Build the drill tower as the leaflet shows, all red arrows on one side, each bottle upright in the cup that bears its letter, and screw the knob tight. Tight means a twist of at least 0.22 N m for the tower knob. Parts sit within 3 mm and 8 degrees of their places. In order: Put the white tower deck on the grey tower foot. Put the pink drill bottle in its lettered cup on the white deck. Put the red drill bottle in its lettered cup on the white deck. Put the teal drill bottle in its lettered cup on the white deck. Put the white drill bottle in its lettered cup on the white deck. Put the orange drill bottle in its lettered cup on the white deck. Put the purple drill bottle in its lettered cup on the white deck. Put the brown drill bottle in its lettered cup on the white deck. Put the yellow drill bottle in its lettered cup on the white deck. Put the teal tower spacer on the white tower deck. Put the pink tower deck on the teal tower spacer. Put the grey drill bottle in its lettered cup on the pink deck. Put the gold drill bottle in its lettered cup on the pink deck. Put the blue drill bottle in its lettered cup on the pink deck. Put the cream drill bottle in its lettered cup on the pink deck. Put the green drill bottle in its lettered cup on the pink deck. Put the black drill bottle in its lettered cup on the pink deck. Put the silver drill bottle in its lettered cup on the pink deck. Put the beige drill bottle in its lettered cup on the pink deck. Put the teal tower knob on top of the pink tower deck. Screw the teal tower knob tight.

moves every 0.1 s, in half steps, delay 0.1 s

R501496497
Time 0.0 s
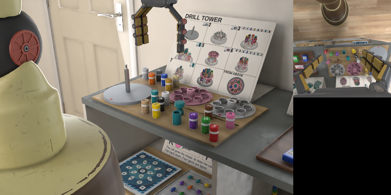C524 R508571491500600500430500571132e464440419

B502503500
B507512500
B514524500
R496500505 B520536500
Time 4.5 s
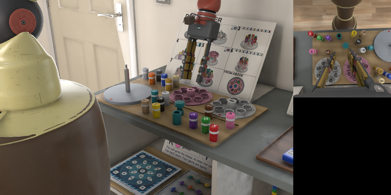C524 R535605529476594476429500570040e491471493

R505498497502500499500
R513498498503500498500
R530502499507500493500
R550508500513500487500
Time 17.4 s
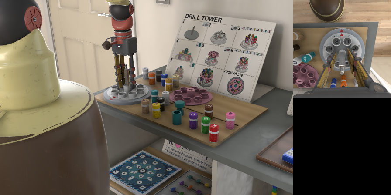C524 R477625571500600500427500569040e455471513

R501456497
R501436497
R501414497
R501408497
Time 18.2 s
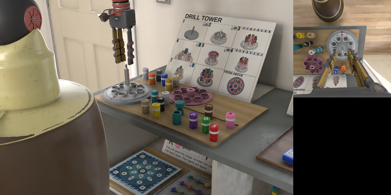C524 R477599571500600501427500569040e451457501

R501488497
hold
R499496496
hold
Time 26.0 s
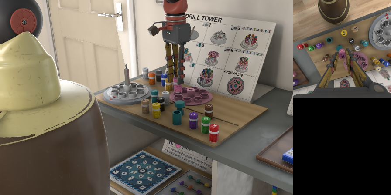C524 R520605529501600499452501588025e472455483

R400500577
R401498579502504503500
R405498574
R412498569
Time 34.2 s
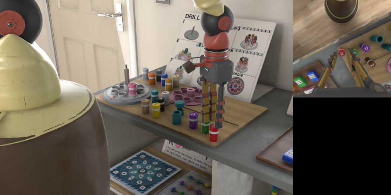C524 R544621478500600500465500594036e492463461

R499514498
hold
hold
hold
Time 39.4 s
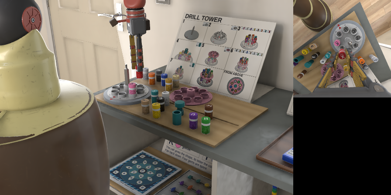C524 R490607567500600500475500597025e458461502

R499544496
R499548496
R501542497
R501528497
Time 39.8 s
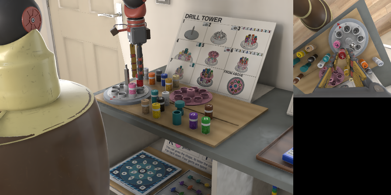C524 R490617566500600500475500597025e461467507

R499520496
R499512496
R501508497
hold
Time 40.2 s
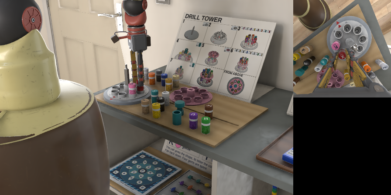C524 R490621566500600500475500597025e461469508

hold
R499502498500500500515
R499502498500500500511
hold
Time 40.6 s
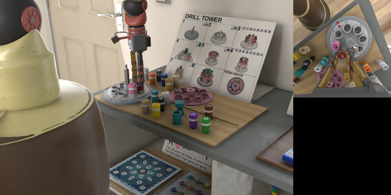C524 R490621566500600500475500597025e461469508

hold
hold
hold
R499494496
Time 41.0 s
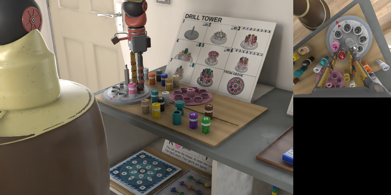C524 R490622567500600500475500597036e462470509

hold
hold
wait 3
R501490497
R501482497
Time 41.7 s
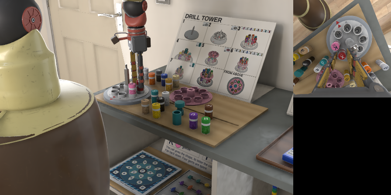C524 R490622566500600500475500597036e461470509

R501466497
R499456496
R504458492
R510470483
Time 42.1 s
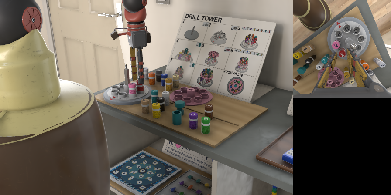C524 R490616566500600500475500597036e460466506

R526482468
R540492449500502500500
R547500434
R547506434500502500500
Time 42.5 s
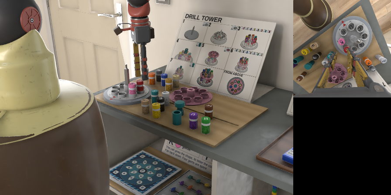C524 R496613559500600500476500597036e463462500

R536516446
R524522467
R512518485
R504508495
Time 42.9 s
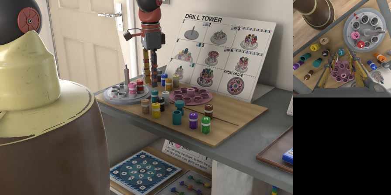C524 R502616550500600501477499597036e467463498

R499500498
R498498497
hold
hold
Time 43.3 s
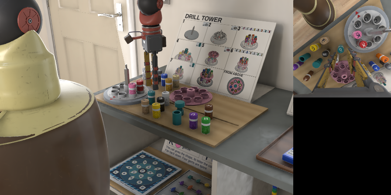C524 R503618550500600500476500597036e468464498

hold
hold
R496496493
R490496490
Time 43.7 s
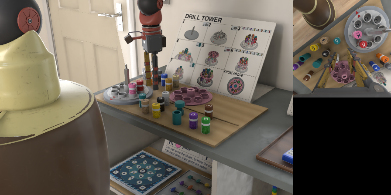C524 R503618549500600500476500597036e468464498

R479494483
R469494475
R465496473
R469498475
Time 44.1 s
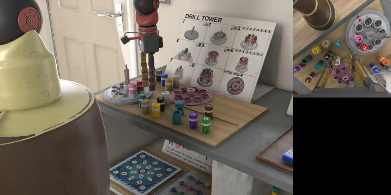C524 R498617546500600500476500597036e465462496

R480498485
R490498490
R497498495
hold
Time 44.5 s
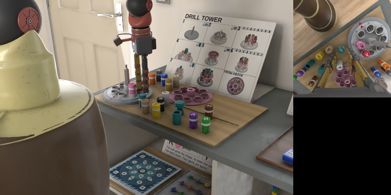C524 R494618543501600500476500597036e463461495

hold
hold
R499496496
R497496495
R496496493
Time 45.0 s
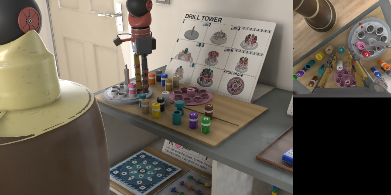C524 R494618543500600500476500597036e463461495

R493496493
R493496493
R494498494
R495498496
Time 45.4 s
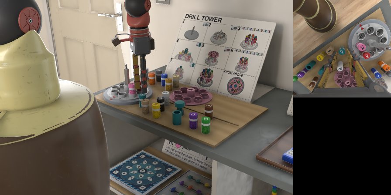C524 R493618542500600500476500597036e463460495

hold
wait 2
R499496496
hold
hold
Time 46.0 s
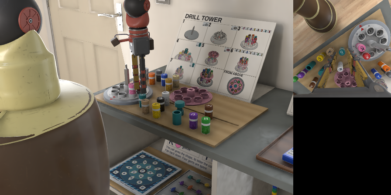C524 R492618542500600500476500597036e462460495

hold
R501506497
R501514497
R501526497
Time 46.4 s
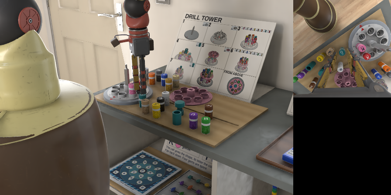C524 R492619542500600500476500597036e462460495

R501530497
R499526496
R501514497
R501504497
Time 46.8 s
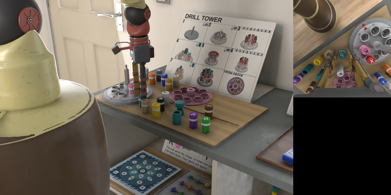C524 R492625542500600500476500597036e464464498

hold
hold
R499496498500500500481
hold
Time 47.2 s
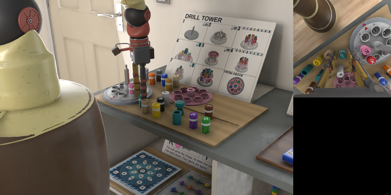C524 R492625542500600500477500597036e465465498

hold
hold
hold
hold
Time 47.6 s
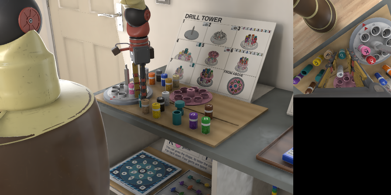C524 R492625542500600500476500597026e465465498

hold
hold
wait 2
R501490497
R502478499
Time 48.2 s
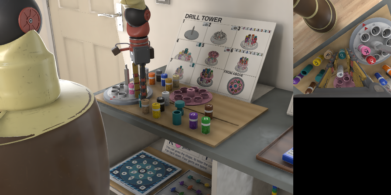C524 R492625542500600500476500597025e465465498

R505454504500498500500
R511432512500494500500
R521420531500482500500
R528422551500470500500
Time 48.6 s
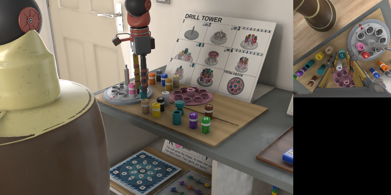C524 R494615544501600500473500596025e463460495

R527442579498458501500
R516466595498450501500
R492486599500446500500
R472494591503448501500
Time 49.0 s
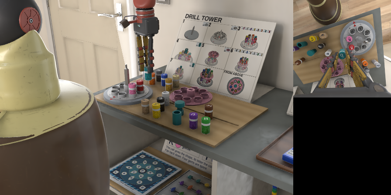C524 R498605561500600499445501584025e462459498

R461500570503458501500
R462502547503470501500
R475502527503482501500
R489500512503492501500
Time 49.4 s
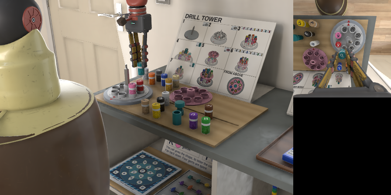C524 R490606575500600499424501565025e459464506

hold
hold
R498496497
R498496497
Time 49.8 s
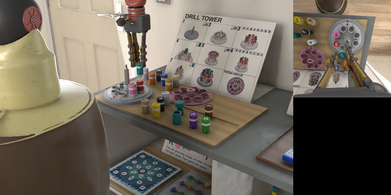C524 R490606576500600500423500564025e459464507

hold
hold
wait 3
R501504497
R499516498
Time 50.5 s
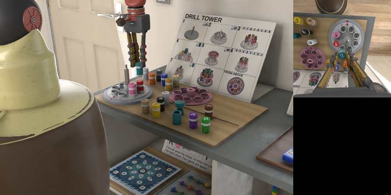C524 R490606576500600500423500564025e459464507

R498532497
R498544497
R499546496
R501540497
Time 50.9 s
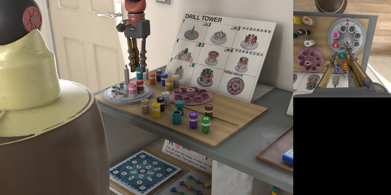C524 R489613576500600500423500564025e460468510

R501530497
R499520496
R499512496
R501506497
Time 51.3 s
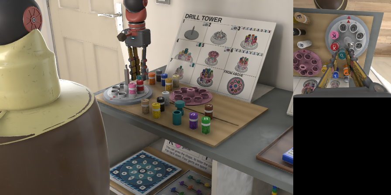C524 R490620576500600500423500564025e461472513

R501502497
hold
hold
R501500497500500500515
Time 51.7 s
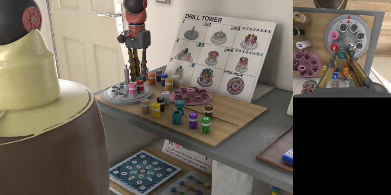C524 R490621576500600500423500564025e461473513

R501500497500500500511
hold
hold
hold
hold
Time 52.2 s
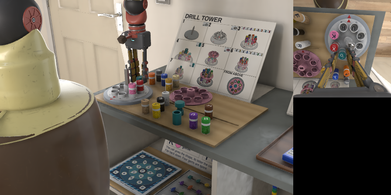C524 R490622576500600500423500564036e461473513

R498496497
hold
hold
hold
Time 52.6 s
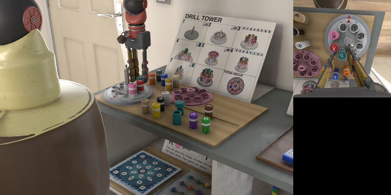C524 R489622576500600500423500564036e461473513

R501490497
R501478497
R501456497
R501438497
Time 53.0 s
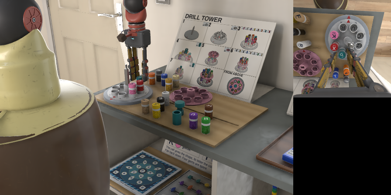C524 R490618576500600500423500564036e461471512

R501422497
R501422494
R507438488
R516460477
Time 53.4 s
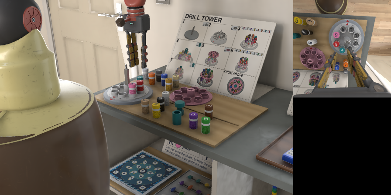C524 R490605576500600501423500564036e458464507

R530480458498504501500
R543492439500506500500
R556504419500506500500
R562514410500506500500
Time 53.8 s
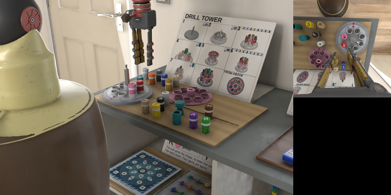C524 R497602567500600501425500566036e460460501

R561538408500508500500
R558556417499508498500
R547562434
R532556452499502498500
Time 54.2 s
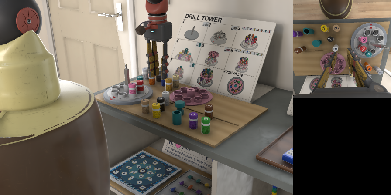C524 R509611549500600501429499570036e468460495

R517536472499502498500
R506516484
R503500493
R499498496500500500500
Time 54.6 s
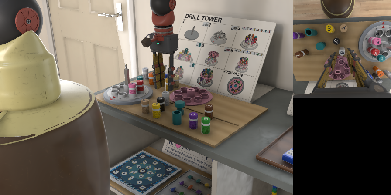C524 R513618544500600500429500571036e473465495

hold
hold
hold
R501496497
hold
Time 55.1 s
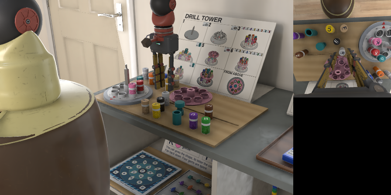C524 R513618544500600500429500571036e473465495

R501504497
R502514499
R502526499
R501530497
R499526496
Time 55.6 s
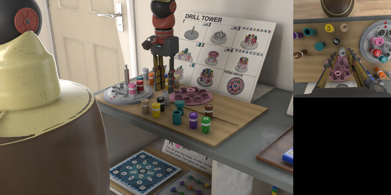C524 R513621544500600500429500571036e474467497

R499514498
hold
hold
R501498497
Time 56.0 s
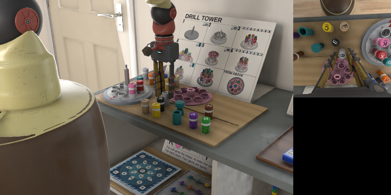C524 R513625544500600500429500571036e476470498

R501498497500500500481
hold
hold
hold
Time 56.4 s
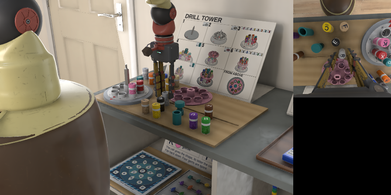C524 R513625544500600500429500571036e476470498

hold
hold
hold
hold
